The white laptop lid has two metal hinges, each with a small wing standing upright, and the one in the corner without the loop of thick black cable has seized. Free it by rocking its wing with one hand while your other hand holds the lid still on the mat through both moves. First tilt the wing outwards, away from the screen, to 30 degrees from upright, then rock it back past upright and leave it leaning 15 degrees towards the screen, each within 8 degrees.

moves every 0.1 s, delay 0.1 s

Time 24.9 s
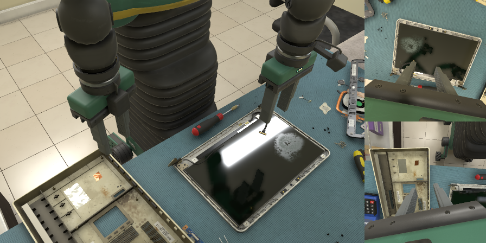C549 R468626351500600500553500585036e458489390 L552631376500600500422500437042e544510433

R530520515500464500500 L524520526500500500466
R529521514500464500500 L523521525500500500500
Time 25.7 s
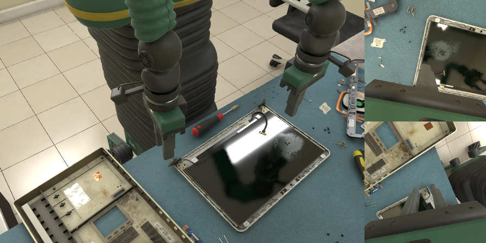C549 R491647361500600500454500589031e474503379 L571651396500600500423500437000e558515434

R509511505500485499500 L508512509
R505507504499491499500 L504506505
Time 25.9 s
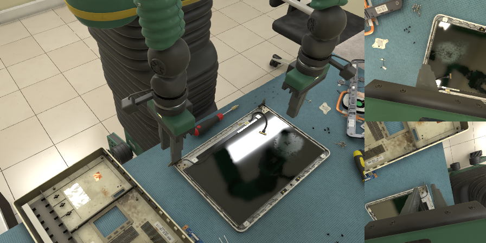C549 R494651362500600501441499581031e477506377 L573655398500600500423500436000e560518434

R502503503499495500500 L501502504
hold
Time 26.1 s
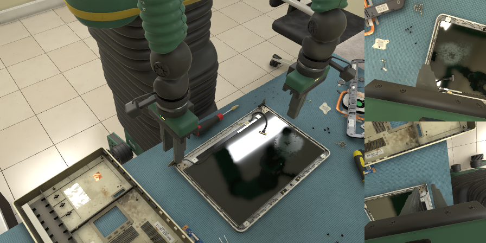C549 R495652363500600500437500577031e479508377 L574656399500600500423500436000e561519434

R500498501500500500500
L500499501
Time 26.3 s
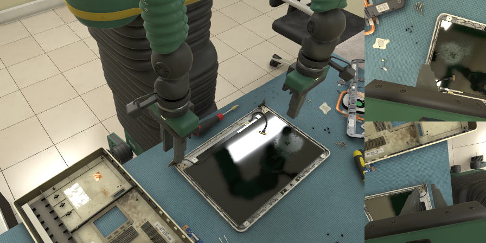C549 R495652363500600500436500577031e480508377 L574657399500600500423500436000e561519434

hold
hold
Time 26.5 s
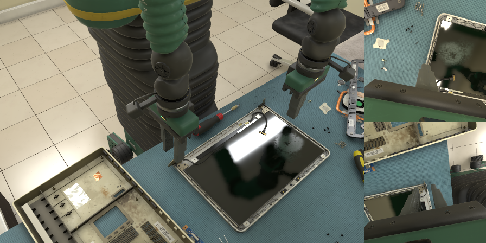C549 R495652363500600500436500577031e480508377 L574657399500600500423500436000e561519434

hold
R499497501 L500497501
hold
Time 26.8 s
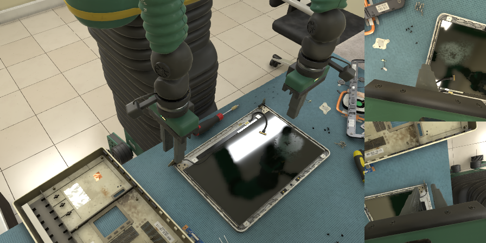C549 R495652363500600500436500577031e480508377 L574657399500600500423500436000e561519434

R500498502
hold
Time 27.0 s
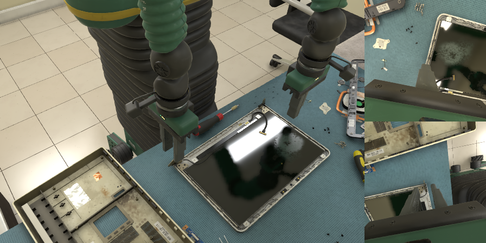C549 R495652363500600500436500577031e479508377 L574656399500600500423500436000e561519434

hold
R500505501 L501507501
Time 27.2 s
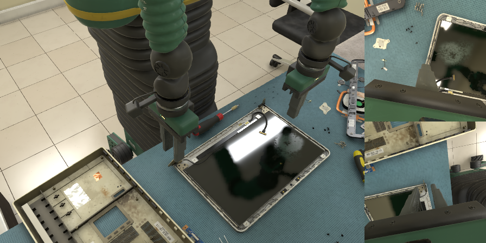C549 R495652363500600500436500577031e480508377 L574656399500600500423500436000e561519434

R500511501 L501514501
R500514500 L501515501
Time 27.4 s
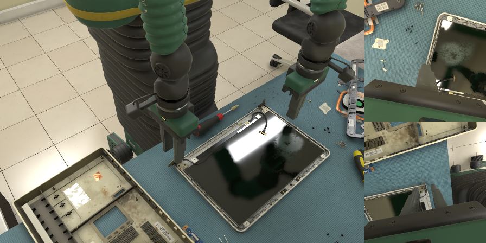C549 R494654363500600500436500577031e480509377 L574659399500600500423500436000e562520433

R500513500 L500511500
R500509501 L499507501
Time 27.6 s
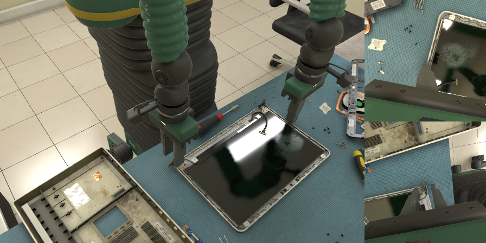C549 R495658363500600500436500577031e483513375 L574662399500600500423500436000e562524432

R500506502 L499504501
R500504502 L500503501
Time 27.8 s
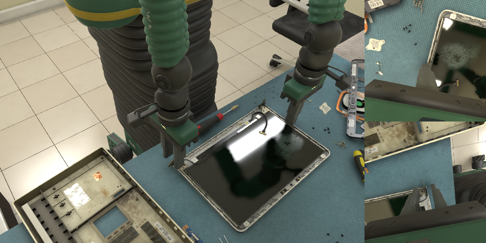C549 R495659363500600500436500577031e484514374 L574663399500600500423500436000e562524432

L500504501
hold
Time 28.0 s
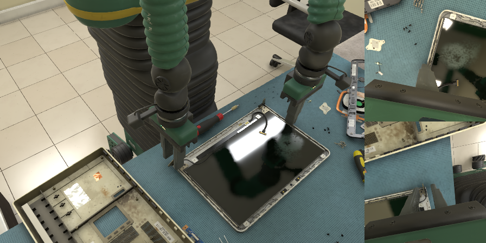C549 R494660363500600500436500577031e484515374 L574663399500600500423500436000e562524432

R501499500500500500470
hold
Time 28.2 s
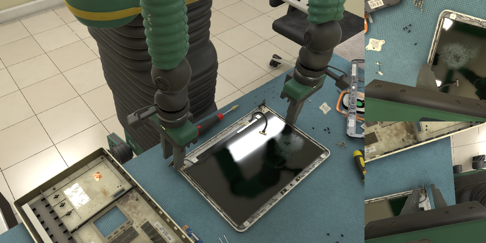C549 R495660363500600500436500577021e484515374 L574663399500600500423500436000e562524432

hold
hold
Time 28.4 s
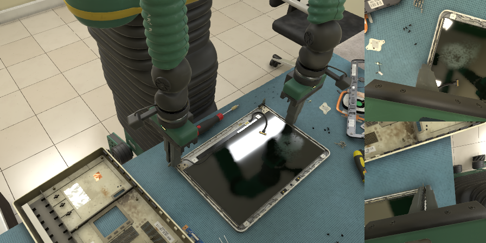C549 R495660363500600500436500577002e484515374 L574663399500600500423500436000e562524432

hold
hold
R499499501498500498500
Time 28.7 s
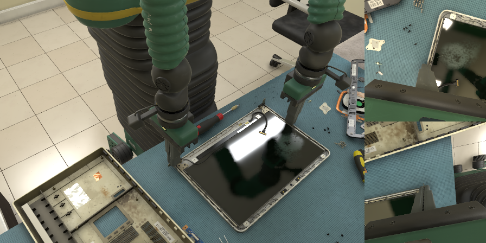C549 R495660363500600500436500577000e484515374 L574663399500600500423500436000e562524432

R499499501495500496500
R499499502492500494500
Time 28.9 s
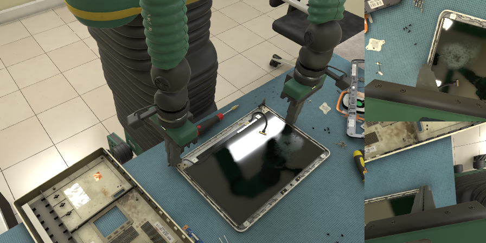C549 R495660363502600499436502577000e485515375 L574663399500600500423500436000e562524432

R499499502490500493500
R499499502490500492500
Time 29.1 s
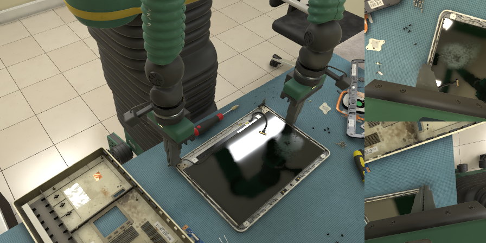C549 R495660363508599491437512577000e493515380 L574663399500600500423500436000e562524432

R500500502490500492500
R500500502489500491500
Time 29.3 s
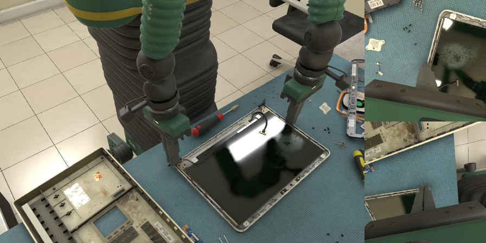C549 R495660363513598485438520576000e496516381 L574663399500600500423500436000e562524432

R500500502489499491500
R500500502489499492500
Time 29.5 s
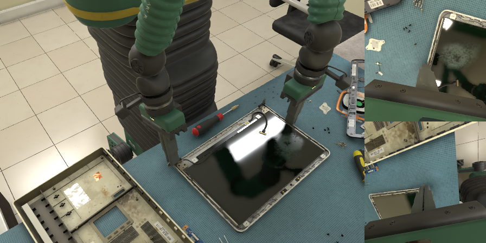C549 R494660363520595477440530574001e501519383 L574663399500600500423500436000e562524432

R500500502490500492500
R500500501491500492500
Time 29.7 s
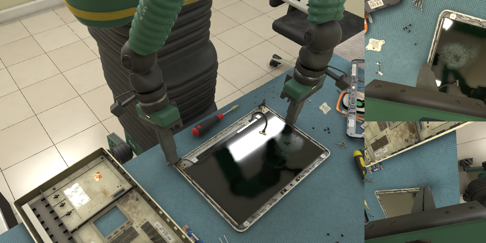C549 R494660363526591469442540570001e504524383 L574663399500600500423500436000e562524432

R500500501491500493500
R500499501493500495500
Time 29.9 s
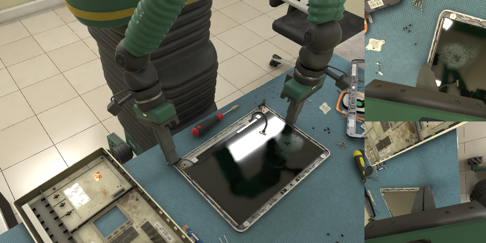C549 R494660364531587463445549568001e505530381 L574663399500600500423500436000e562524432

R500499501496500497500
R500499501498500498500
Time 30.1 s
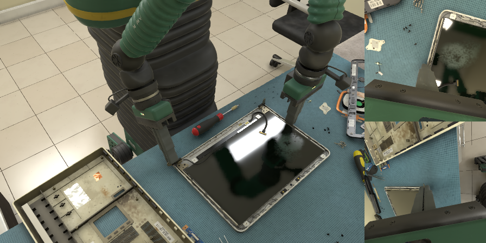C549 R494660364535584458447555565001e506534380 L574663399500600500423500436000e562524432

hold
hold
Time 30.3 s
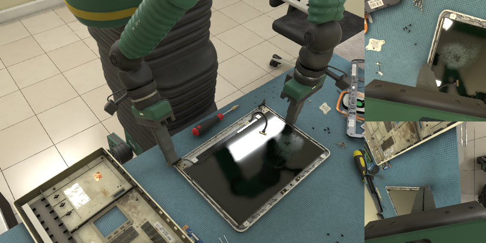C549 R494660364536582456448557564001e506536380 L574663399500600500423500436000e562524432

hold
hold
R500499501503500503500
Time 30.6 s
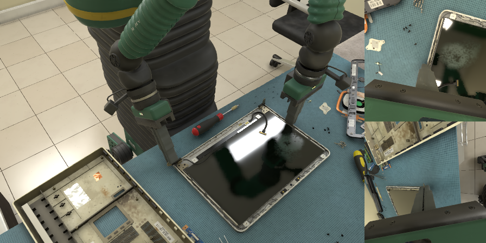C549 R494660364536583456448557564001e506536380 L574663399500600500423500436000e562524432

R501499501506500505500
R501499500510500508500
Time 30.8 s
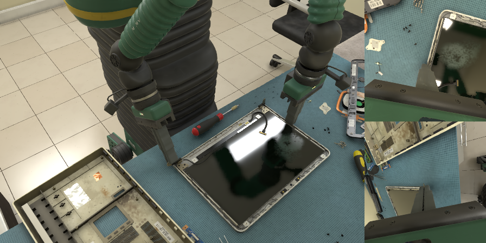C549 R494660364535584458447554565000e506534380 L574663399500600500423500436000e562524432

R502499500513499510500
R502499500514499511500
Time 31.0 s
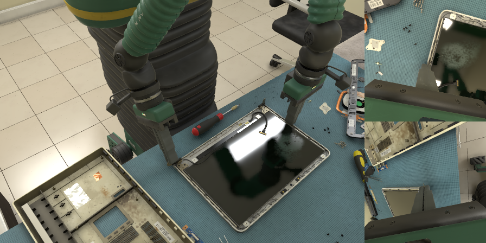C549 R494660364528590466443544570001e504525383 L574663399500600500423500436000e562525432

R502499500514500511500
R502500501514500511500
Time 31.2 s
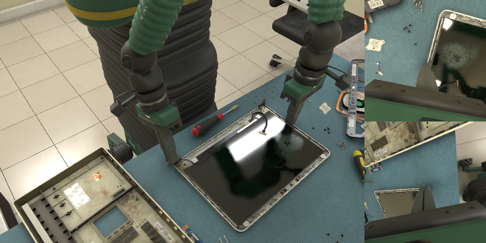C549 R494660364522594474440534572001e502521383 L574663399500600500423500436000e562525432

R502500501514500510500
R502500501513500510500
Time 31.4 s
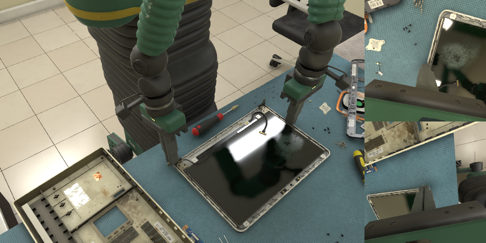C549 R494660363514598483438521575001e498517382 L574663399500600500423500436000e562525432

R502500500513499511500
R502500499514500511500
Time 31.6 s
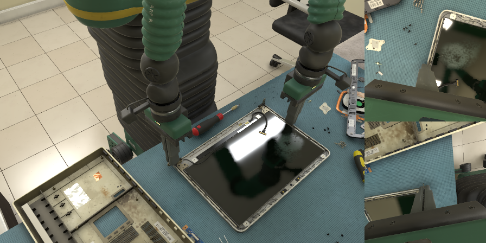C549 R494660363506600493437509577002e491514378 L574663399500600500423500436000e562525432

R502500499514500510500
R502501499513500509500
